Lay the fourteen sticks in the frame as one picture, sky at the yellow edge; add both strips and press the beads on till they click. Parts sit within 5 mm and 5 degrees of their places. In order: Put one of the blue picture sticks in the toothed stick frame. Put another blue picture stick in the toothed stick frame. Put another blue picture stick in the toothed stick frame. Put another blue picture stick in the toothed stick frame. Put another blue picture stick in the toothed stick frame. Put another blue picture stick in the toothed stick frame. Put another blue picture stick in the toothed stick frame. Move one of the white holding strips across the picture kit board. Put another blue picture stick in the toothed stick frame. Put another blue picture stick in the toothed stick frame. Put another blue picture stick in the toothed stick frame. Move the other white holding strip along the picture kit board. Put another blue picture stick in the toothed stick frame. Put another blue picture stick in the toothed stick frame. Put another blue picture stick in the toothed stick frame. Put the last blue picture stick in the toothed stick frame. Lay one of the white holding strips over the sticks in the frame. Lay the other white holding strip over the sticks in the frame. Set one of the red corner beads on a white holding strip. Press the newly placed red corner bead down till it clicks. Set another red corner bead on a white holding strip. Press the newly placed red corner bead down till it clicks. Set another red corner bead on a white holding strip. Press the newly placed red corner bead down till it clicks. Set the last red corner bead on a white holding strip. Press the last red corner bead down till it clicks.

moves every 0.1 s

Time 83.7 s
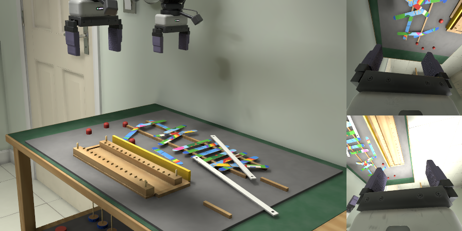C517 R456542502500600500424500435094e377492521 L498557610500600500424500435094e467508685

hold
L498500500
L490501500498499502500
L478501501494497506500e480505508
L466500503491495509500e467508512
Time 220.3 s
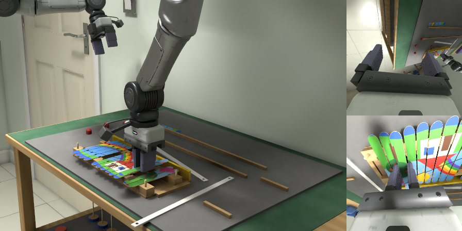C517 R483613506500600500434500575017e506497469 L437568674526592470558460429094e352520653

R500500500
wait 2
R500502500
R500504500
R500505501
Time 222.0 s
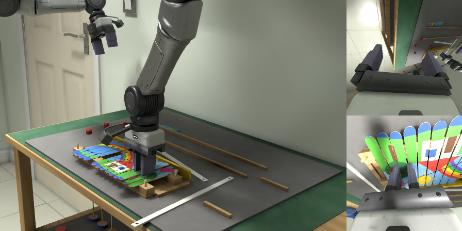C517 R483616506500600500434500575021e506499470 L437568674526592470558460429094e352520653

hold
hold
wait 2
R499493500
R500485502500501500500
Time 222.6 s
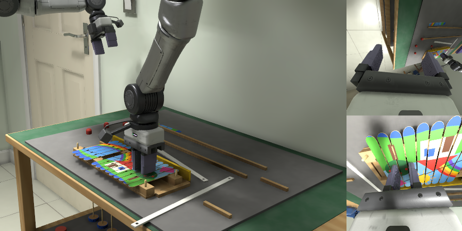C517 R483614506500600500434500575023e506498470 L437568674526592470558460429094e352520653

R503480512500506500500
R505480526500511500511
R506486541500517500500
R508493550500521500500
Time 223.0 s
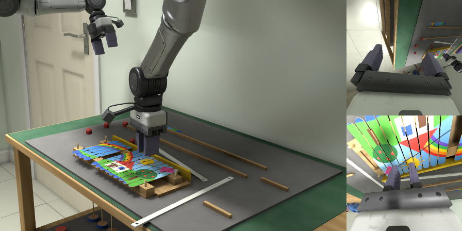C517 R485607518500600500450500587026e508497470 L437568674526592469558460429094e352520653

R509497555500523500500
R509498556500524500500
R509499555500524500500e505521531
R509499555500524500500
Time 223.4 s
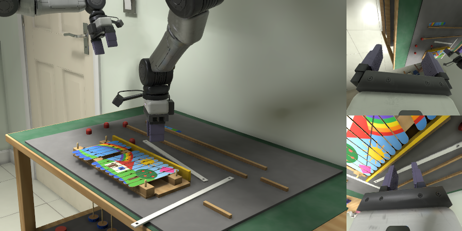C517 R489606542500600500484500599034e510506482 L437568674526592470558460429094e352520653

R510498556500524500500
R508498555500523500500
R509498555500523500500
R509499555500524500500
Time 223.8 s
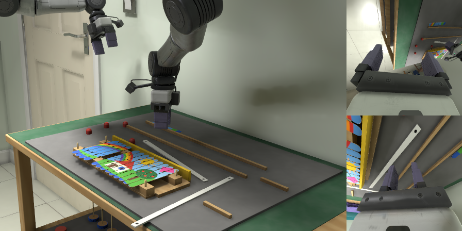C517 R493605566500600500520500598034e510515497 L437568674526592470558460429094e352520653

R509499555500524499500
R509498555500523499500
R509498555500523500500
R509499554500523500500
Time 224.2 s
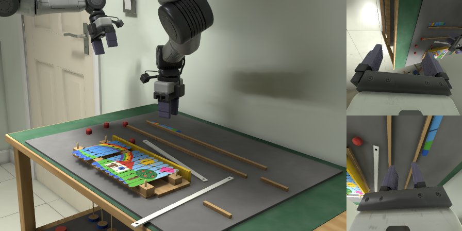C517 R497605590500600499553501585034e507522515 L437568674526592470558460429094e352520653

R508502549500521500500
R507505541501518500500
R505509526501511499500
R502512512500505499500
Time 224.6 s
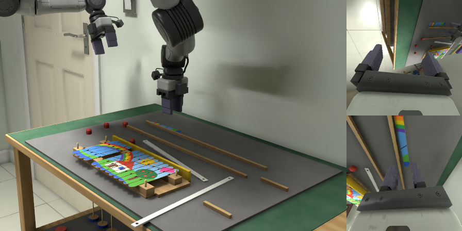C517 R500607605500600500570500571034e502526530 L437568674526592470558460429094e352520653

R500511504
R500508501
R500504500
R500502499
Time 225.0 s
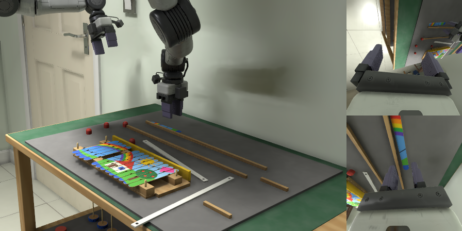C517 R500610606500600500571500571034e501527533 L437568674526592470558460429094e352520653

hold
hold
R496505504500500500466
R491512510
R486518514
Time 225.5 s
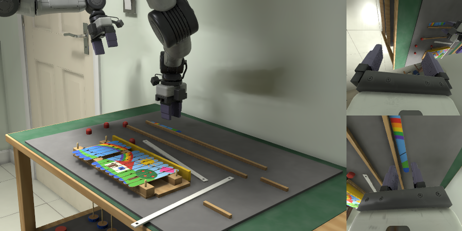C517 R499612607500600500571500571033e499528536 L437568674526592469558460429094e352520653

R485520514
R490518509
R496514504
R499510501
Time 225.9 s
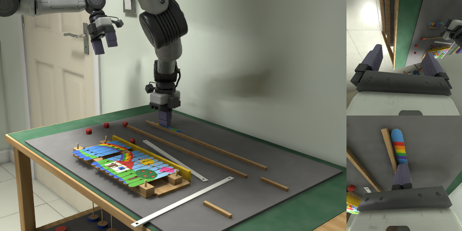C517 R494621612500600500571500571000e493530543 L437568674526592470558460429094e352520653

R500506500
R500503501
hold
hold
R503502504
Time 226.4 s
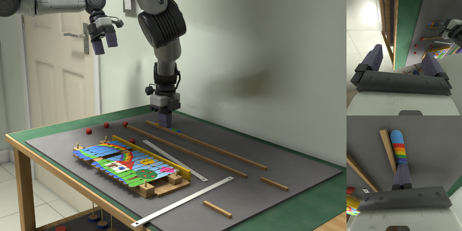C517 R494622612500600500571500571000e492530544 L437568674526592469558460429094e352520653

R507502507
R509502510
R509501508
R506495505
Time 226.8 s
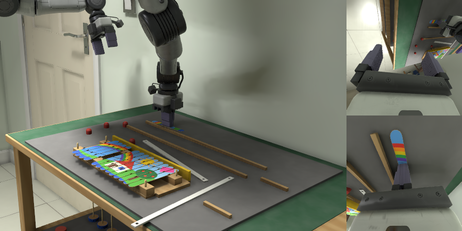C517 R496622615500600500570500571000e493529548 L437568674526592470558460429094e352520653

R504488501
R507481493
R511479486500500500534
R512482485
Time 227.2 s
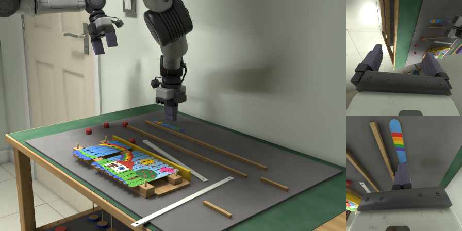C517 R499615613500600500570500571000e497528542 L437568674526592469558460429094e352520653

R509487489e514495484
R506492493
R504495495
R502498497
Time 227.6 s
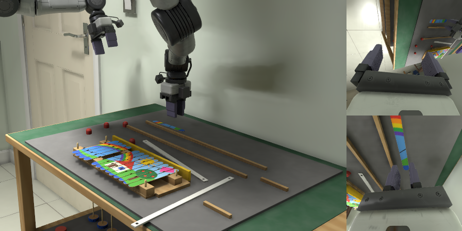C517 R503611609500600500571500571028e502526536 L437568674526592469558460429094e352520653

hold
R500500501
hold
R499501501500500500491
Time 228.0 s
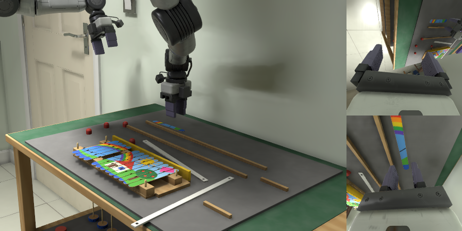C517 R503610609500600500571500571034e502526536 L437568674526592470558460429094e352520653

R495506504
R491511509
R486517514
R486521515
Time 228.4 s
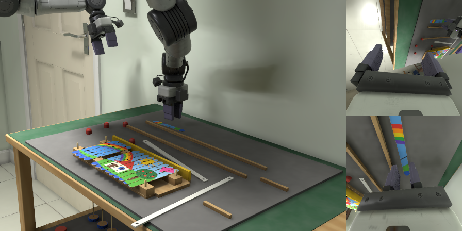C517 R499615612500600500571500571025e498528542 L437568674526592470558460429094e352520653

R490519511
R496514505
R499510501
R500506500
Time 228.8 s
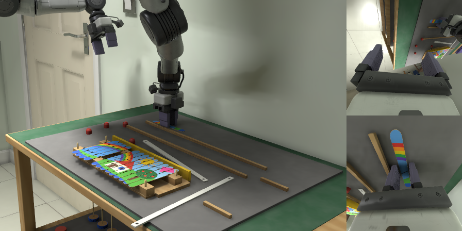C517 R497622615500600500571500571025e493529548 L437568674526592470558460429094e352520653

R499503500
R500502500
hold
R500502500500501500490
hold
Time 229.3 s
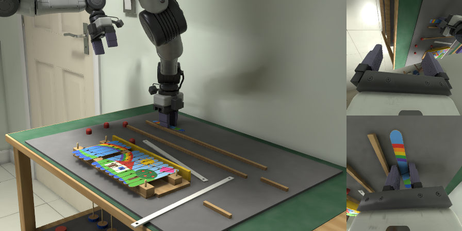C517 R497622615500600500571500571025e493529548 L437568674526592469558460429094e352520653

hold
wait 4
R499502499500500500497
hold
hold
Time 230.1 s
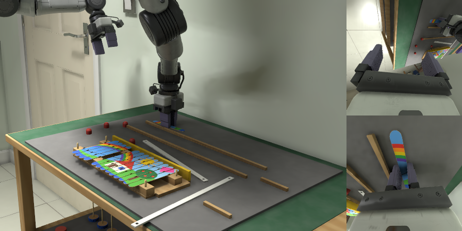C517 R497622615500600500571500570017e493529548 L437568674526592470558460429094e352520653

R499495499
R499486499
R501474500
R500466497500501500500
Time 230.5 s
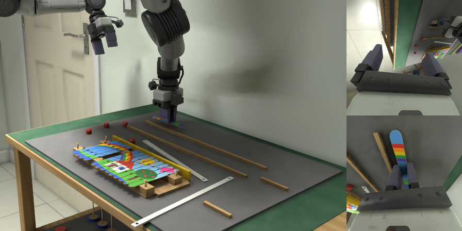C517 R496616615500600500571500570017e496529545 L437568674526592469558460429094e352520653

R493466484500509500500
R486472469500517500500
R481483457499524500500
R479492452500527500500
